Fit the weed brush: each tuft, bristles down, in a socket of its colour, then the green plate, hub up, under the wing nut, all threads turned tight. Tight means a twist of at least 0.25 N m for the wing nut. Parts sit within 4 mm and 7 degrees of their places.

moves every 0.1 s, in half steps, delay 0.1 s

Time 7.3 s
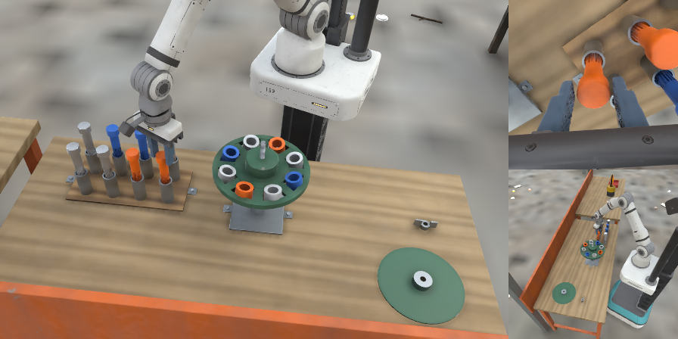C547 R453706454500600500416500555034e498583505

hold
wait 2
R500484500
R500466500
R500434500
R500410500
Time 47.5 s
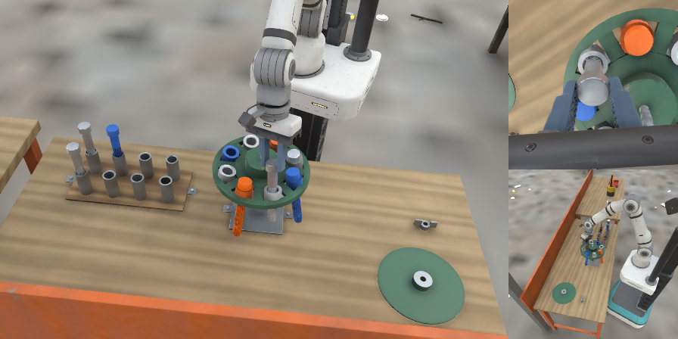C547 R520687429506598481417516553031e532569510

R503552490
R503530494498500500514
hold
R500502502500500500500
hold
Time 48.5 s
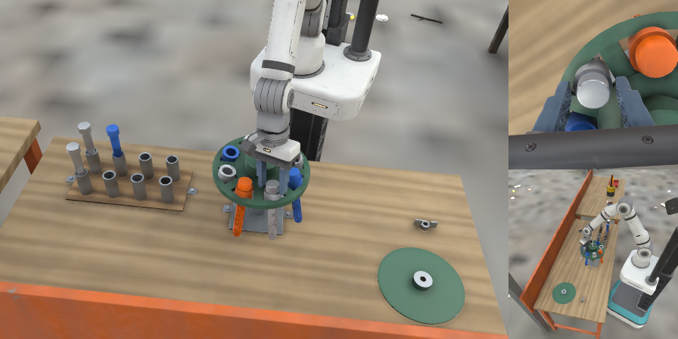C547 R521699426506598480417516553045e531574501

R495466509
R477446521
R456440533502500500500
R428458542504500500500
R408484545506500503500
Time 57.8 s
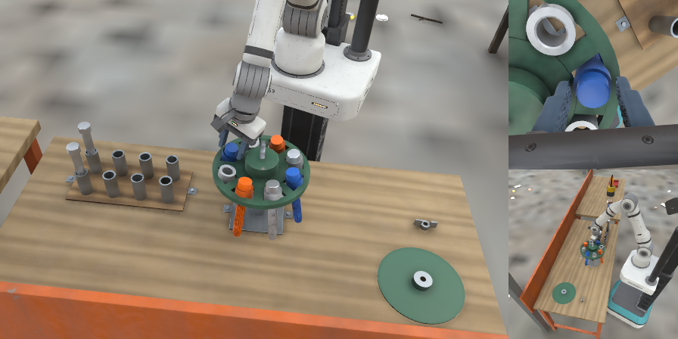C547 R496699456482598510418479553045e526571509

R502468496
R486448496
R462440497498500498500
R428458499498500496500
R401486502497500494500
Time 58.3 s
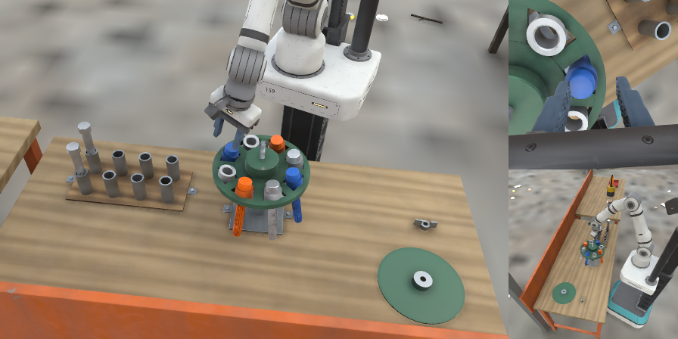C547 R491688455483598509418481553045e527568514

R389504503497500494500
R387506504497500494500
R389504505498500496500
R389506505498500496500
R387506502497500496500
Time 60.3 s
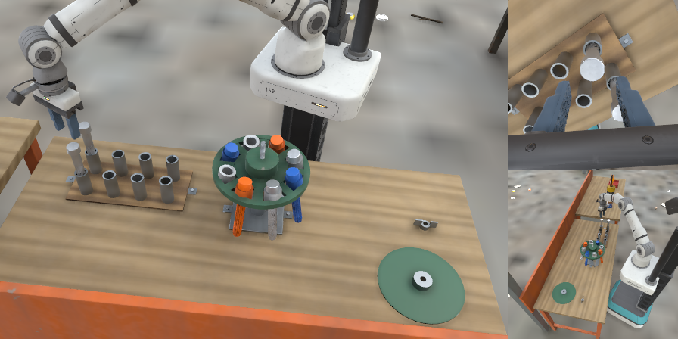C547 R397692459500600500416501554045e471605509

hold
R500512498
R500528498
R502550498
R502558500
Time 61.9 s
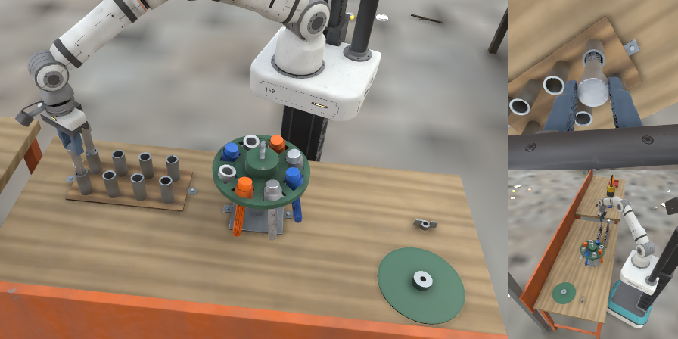C547 R397706459500600500416500554031e469611507

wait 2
R500482502
R500460502
R500424500
R502396500
R502378500
R506376501
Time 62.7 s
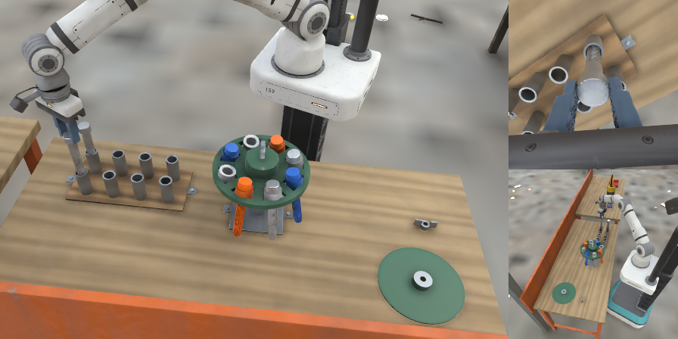C547 R397693459500600500416500554031e471606509

R526388499502500502500
R555402499504500502500
R587430498
R607454501506500501500
R617474500506500501500
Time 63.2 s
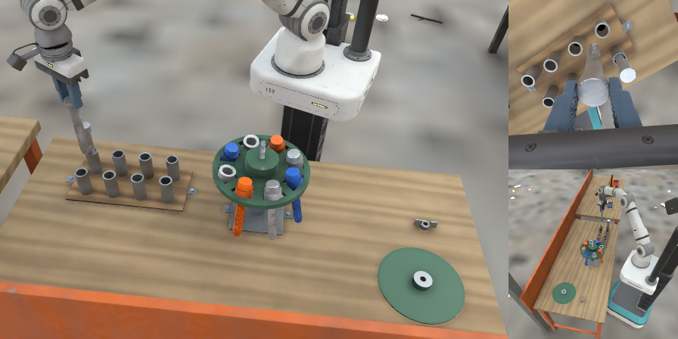C547 R410667459499600502416498554031e486587513

R619478498506500501500
R619478498506500501500
R619476500508500501500
R619478498506500503500
R619478498506500503500
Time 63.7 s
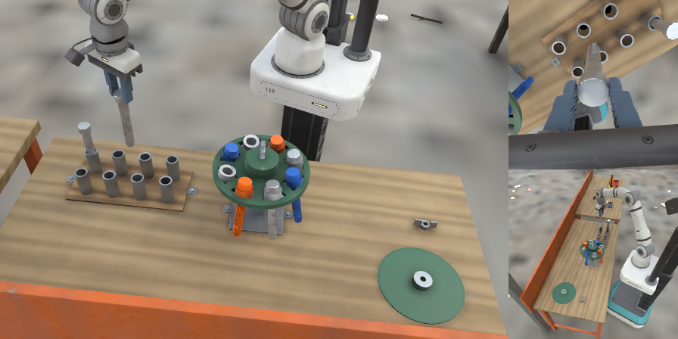C547 R437662458498600507416494554031e502575516

R619478498506500501500
R617478498506500501500
R617478498506500501500
R617478498506500501500
R619478498506500501500
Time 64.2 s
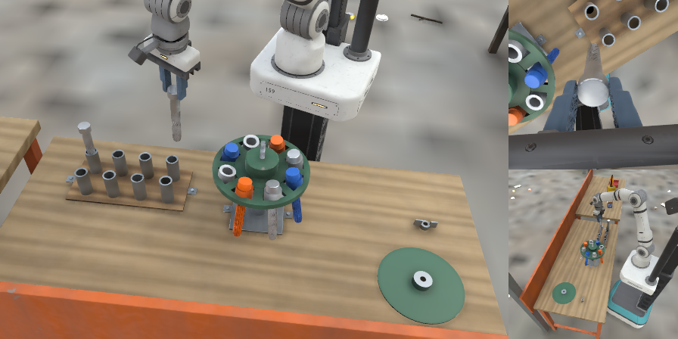C547 R470656457495599513416489554031e522565524

R617478498506500501500
R617478498506500501500
R617480498506500501500
R613492500506500501500
R602506502506500501500
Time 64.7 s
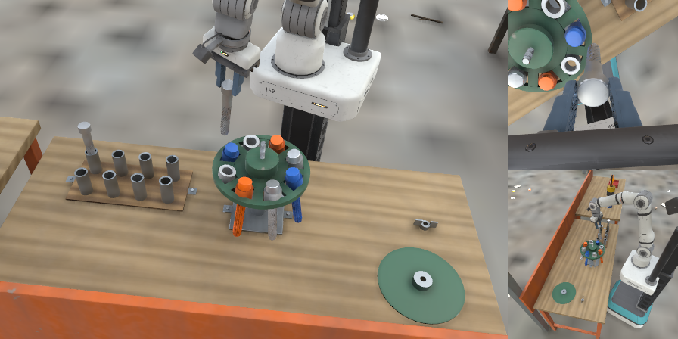C547 R497652457494598517416486553031e532562529

R566522506
R528532505
R503524504
hold
hold
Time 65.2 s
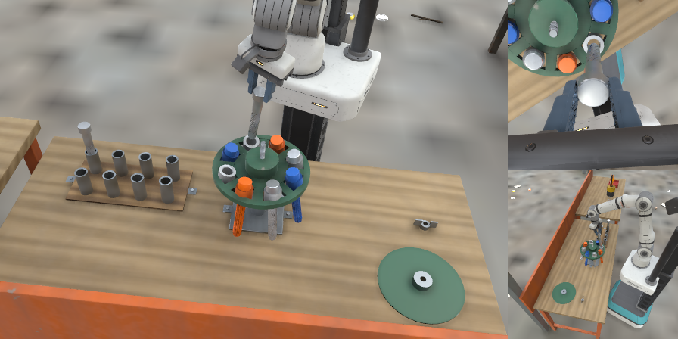C547 R511657458494598519416484553031e536561529

hold
hold
R500512502
R500526504
R497540508502500500500
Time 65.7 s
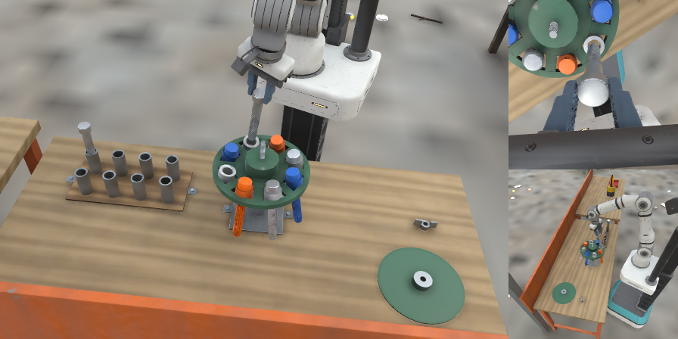C547 R511659458494598519416484553031e536561529

R495546509
R494566513
R494586517
R493600521
R493602523
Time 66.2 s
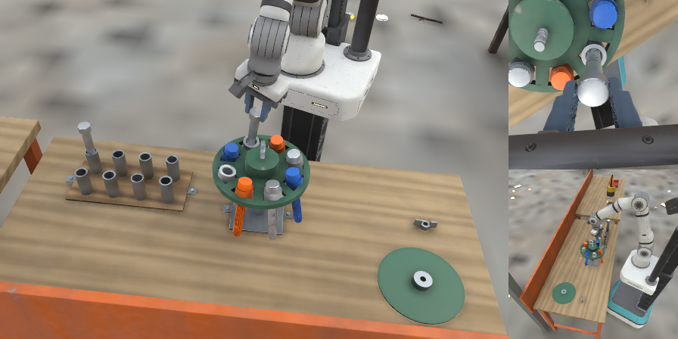C547 R510676461494598520417484553031e534563524

R491594523
R494582519
R494560513
R497542510500500500514
R500520504
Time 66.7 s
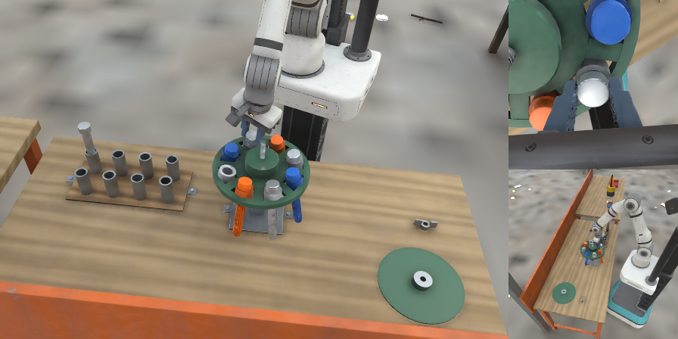C547 R508698466494598520417484553031e529569512

R500506502
R500500500
hold
hold
R500484498
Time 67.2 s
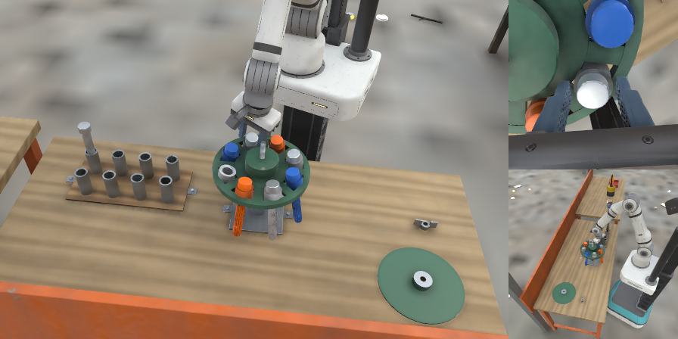C547 R508699466494598520417484553045e529569511

R499468494
R483446492498500500500
R459438493
R427456501496500500500
R402484508494500499500
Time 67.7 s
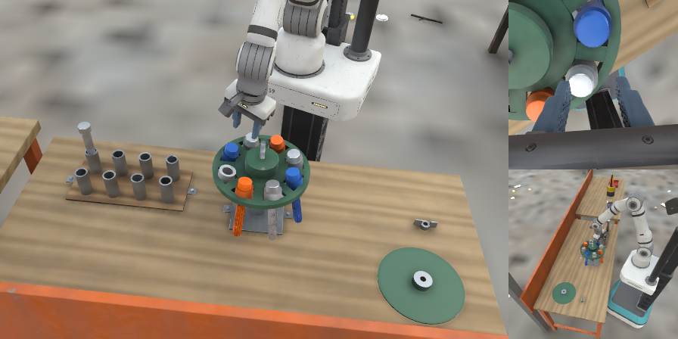C547 R503688465494598519416485553045e529566517

R391504515494500497500
R387506515494500497500
R389504515494500499500
R390504513494500499500
R389506515496500500500
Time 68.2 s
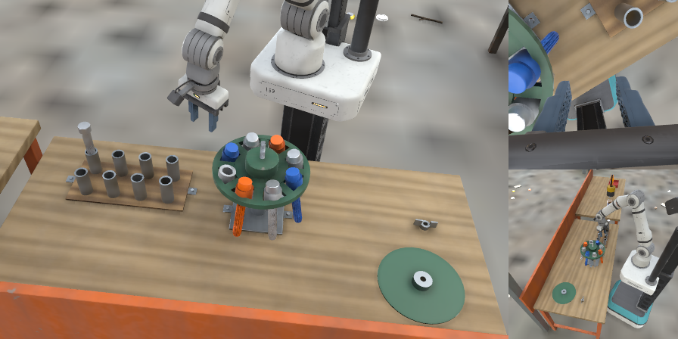C547 R475688469496599514416489554045e518568518

R389506515496500500500
R389504515494500499500
R389504515494500499500
R389504515494500499500
R390504513494500499500
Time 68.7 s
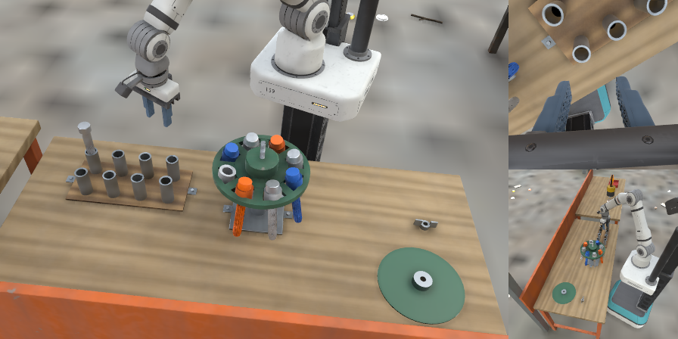C547 R447690473498600509416493554045e504573518

R390504513494500499500
R390504513494500499500
R389504515494500499500
R389504515494500499500
R391504515494500499500
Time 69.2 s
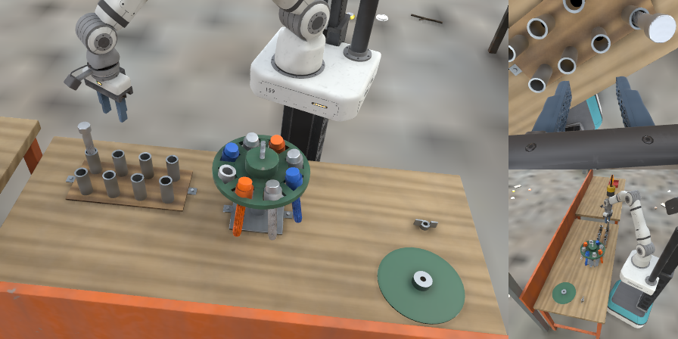C547 R419691476500600504416498554045e487583518

R400504512494500499500
R422502509
R449502506498500502500
R477500503
hold
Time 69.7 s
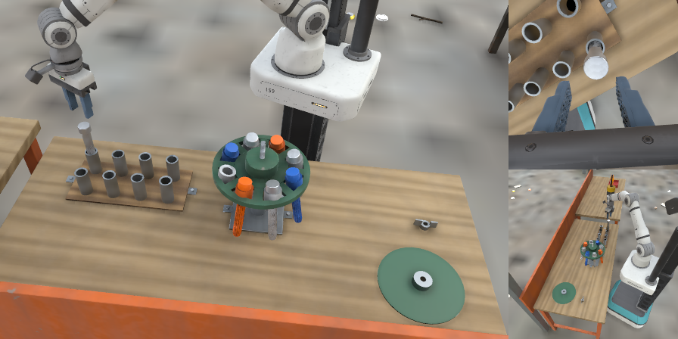C547 R399692479500600500416500554045e474594519

hold
R500500500
hold
R500508500
R500520500
R500538500
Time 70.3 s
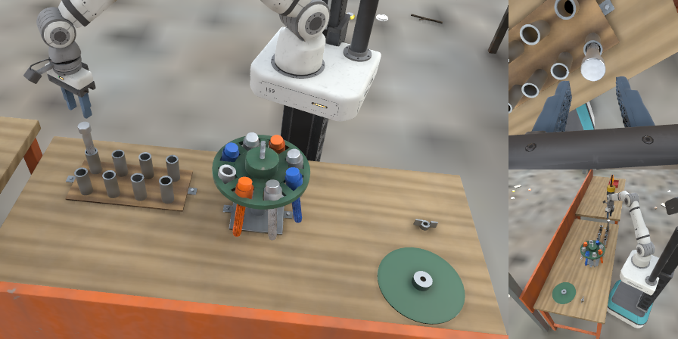C547 R399692479500600500416500554045e474594519

R500554500
R500558500
R500548500
R500530500500500500475
R500514500
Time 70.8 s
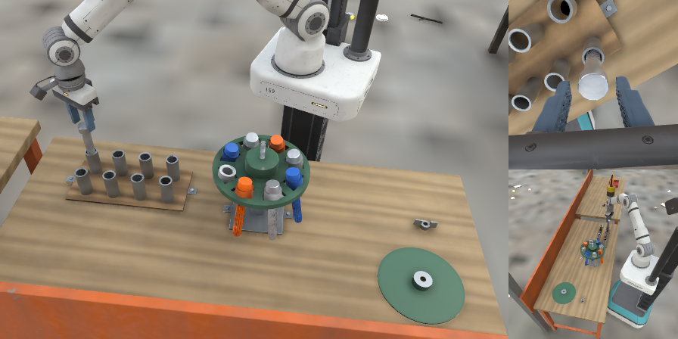C547 R399705479500600500416500554045e470600517

hold
R500500500
hold
hold
hold
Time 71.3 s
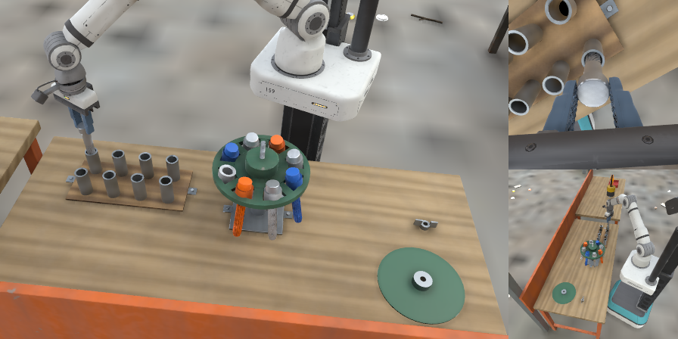C547 R399706479500600500416500554031e470600517

hold
R500484500
R502462500
R500426500
R502400502
R500382500
R506384499
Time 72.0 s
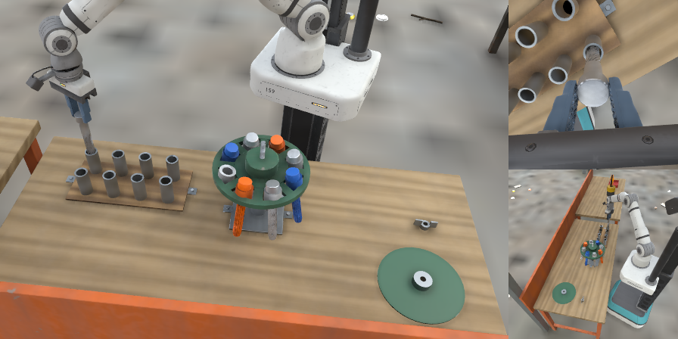C547 R399691479500600500416500554031e475593520

R531400490498500502500
R563420479498500504500
R590444471499500506500
R603462466499500506500
R607474465498500504500
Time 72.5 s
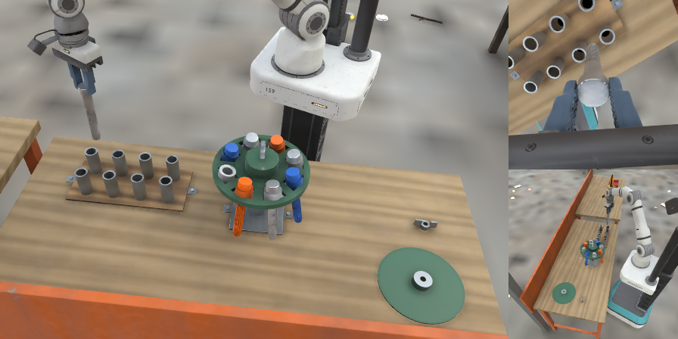C547 R412670474497600499416498554031e490579522

R609474467498500504500
R609474467500500504500
R609474465499500506500
R607474465497500506500
R607474467497500506500
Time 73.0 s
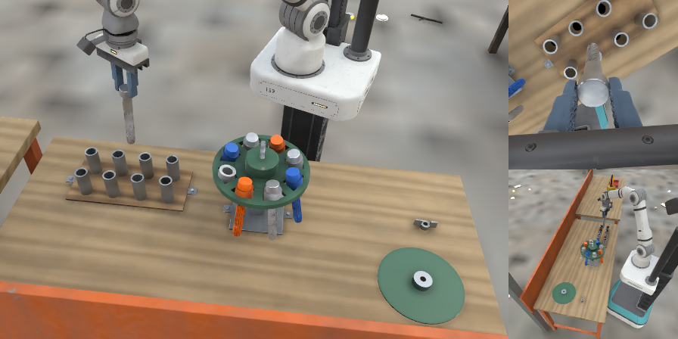C547 R437665466493600498416495554031e506570524

R607472467498500504500
R607474465498500504500
R607474465497500506500
R607474465497500506500
R607472465497500506500
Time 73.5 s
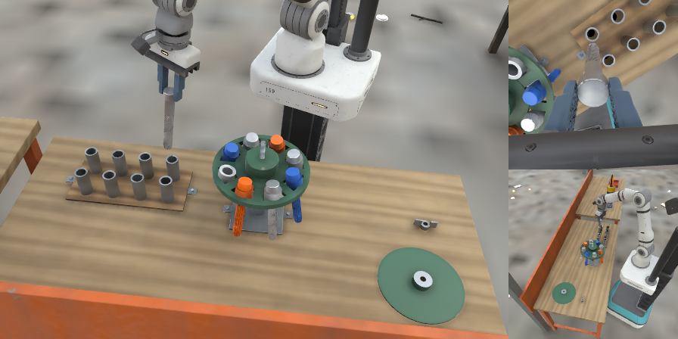C547 R467658456487599496417491555031e525562529

R607472465
R607474465500500504500
R605476464499500506500
R601488464497500506500
R588502468497500506500
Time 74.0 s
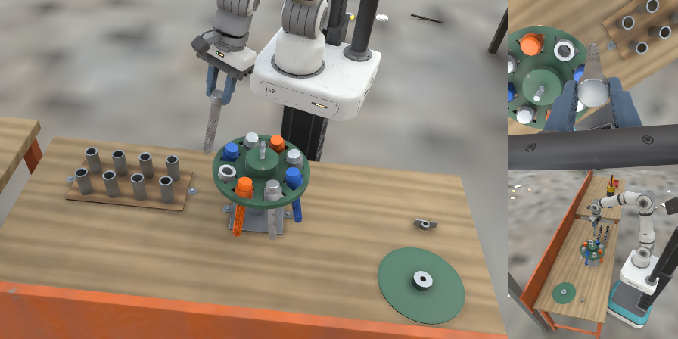C547 R494652447482598495417487555031e535560532

R553520478
R520530488
R500524496
hold
hold
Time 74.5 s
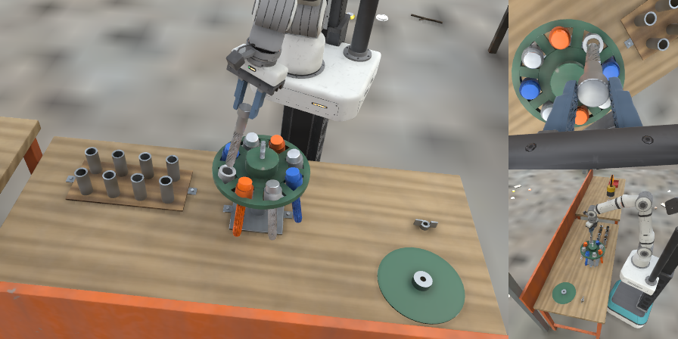C547 R503657443480598494418487555031e536561529

hold
hold
hold
R498512504
R498526504
R494540503
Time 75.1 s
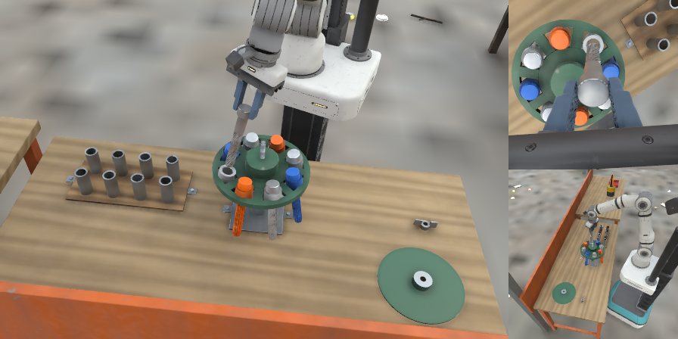C547 R503658443480598494418487555031e536561529

R492548499
R486566496
R481584494
R477600491
R477604491
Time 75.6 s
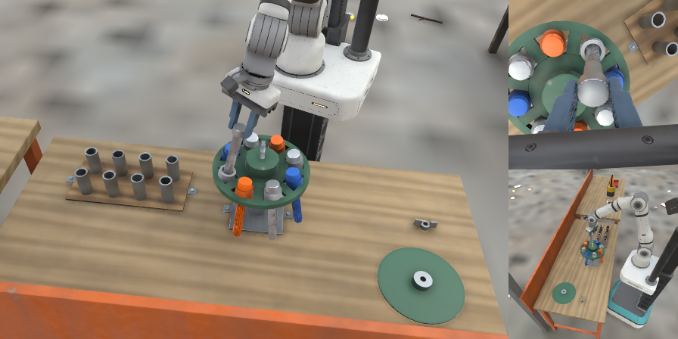C547 R500673442480598494418487555031e533564521

R479596493
R483582494
R486560496
R490542497500498500514
R496520500
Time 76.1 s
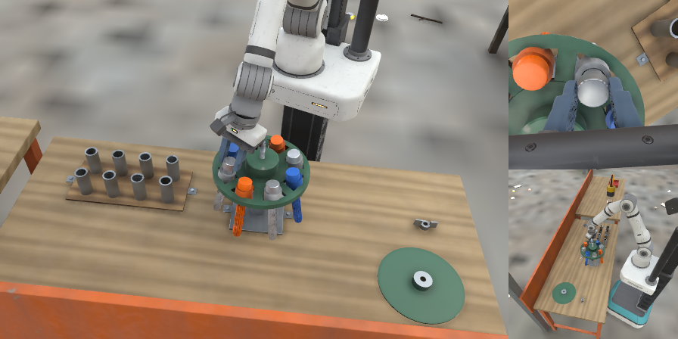C547 R495696440480598494418487555031e527572506

hold
hold
R500500500
hold
R500500500
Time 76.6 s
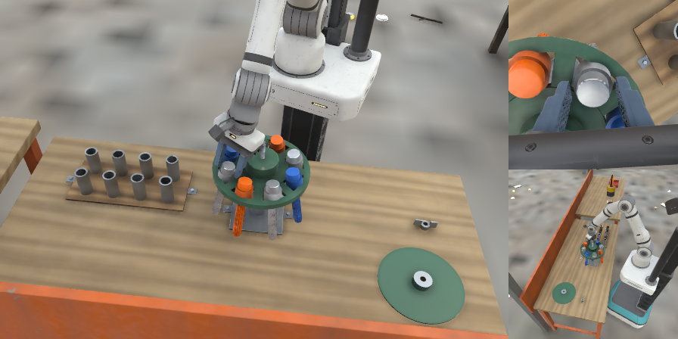C547 R495699440480598494417487554045e526573504

hold
hold
R504482502
R508462503
R518428502
R528406499500502500519
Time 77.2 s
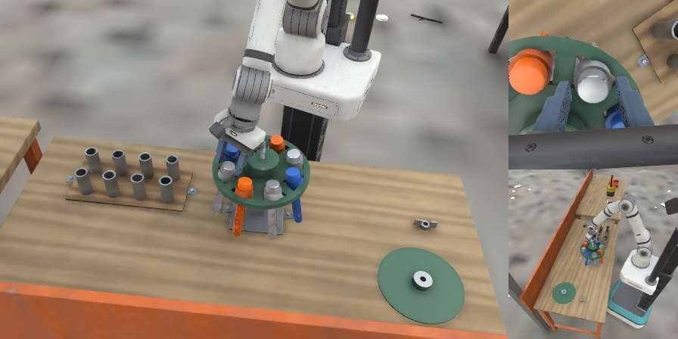C547 R495696440480598494417487554045e527572507

R548400490500500498500
R565416480
R581462461500500496500
R591508447503502494500
R596542441503500494500
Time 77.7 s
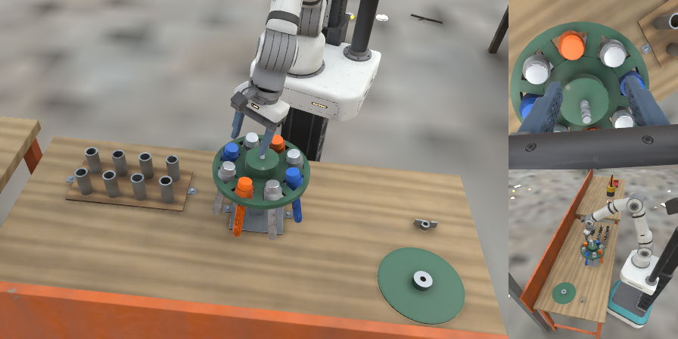C547 R508675436481598494417488555064e534566516

R596552443503500494500
R597554449501500494500
R597554451501500494500
R596556453501500494500
R598556457501500494500
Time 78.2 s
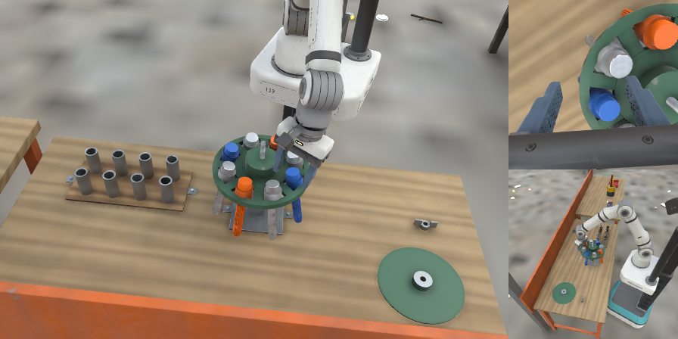C547 R533688422486599496417490555064e542574500

R600554460501500494500
R601554462501500494500
R603554464501500494500
R603554466501500494500
R603554466501500494500
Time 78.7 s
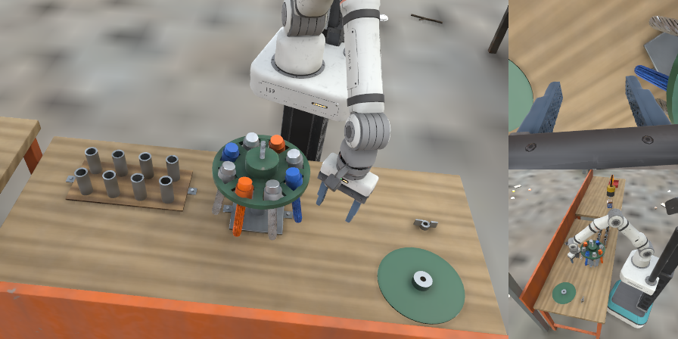C547 R558702412490600498417493555064e553586487

R603554466501500494500
R603554466501498494500
R603554466501500494500
R603554466501500494500
R603554468501500494500
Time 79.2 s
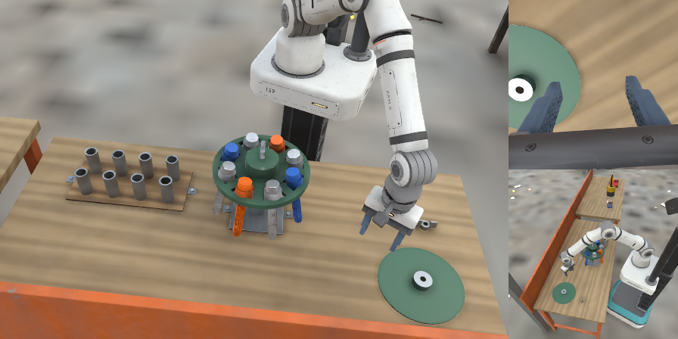C547 R585716403495600499416496554064e566602476

R601554468501500494500
R594550469501500494500
R576540475
R550526484498500496500
R523510493
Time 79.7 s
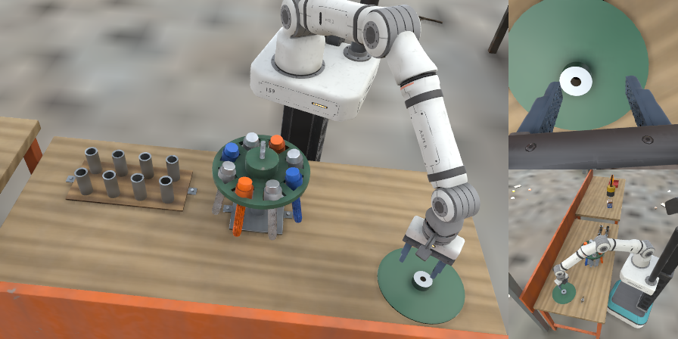C547 R609729396499600500416499554064e578622469

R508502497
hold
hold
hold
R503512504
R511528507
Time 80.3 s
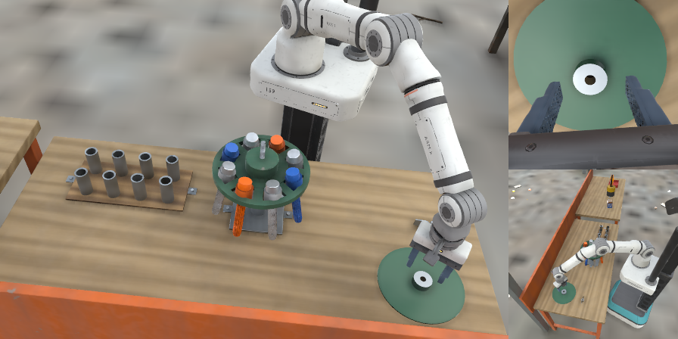C547 R612730395500600500416500555064e580624469

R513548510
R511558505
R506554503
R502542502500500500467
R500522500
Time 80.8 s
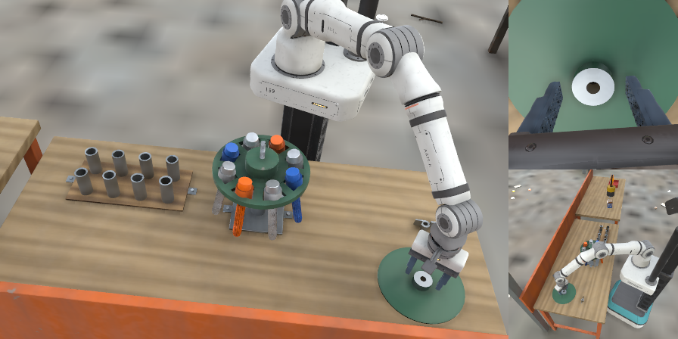C547 R614741396500600500416500554064e582632468

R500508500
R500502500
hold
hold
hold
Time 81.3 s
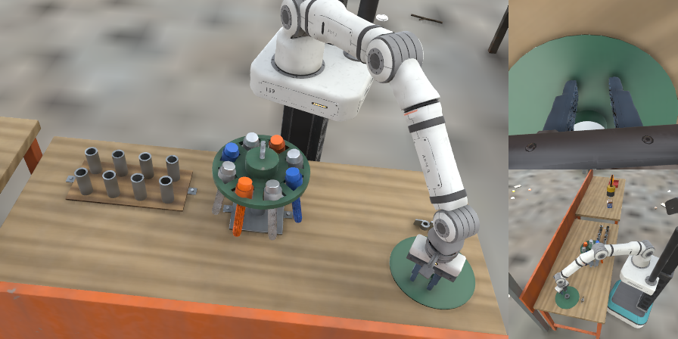C547 R614745396500600500416500554031e582634467

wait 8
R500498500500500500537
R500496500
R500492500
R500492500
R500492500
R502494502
